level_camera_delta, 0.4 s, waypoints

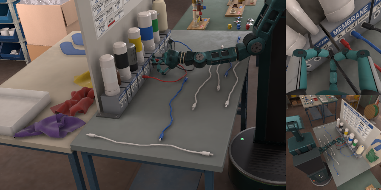R -26 807 1693, -73 44 52, 61 76 22, 15, tips 0 -23 138, 10 6 130, -11 6 131. Base. Camera 850, -6 50 86, 99 12 0

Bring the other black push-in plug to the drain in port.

R501499498500500500499t500508499i505503505m496502504 B500500500
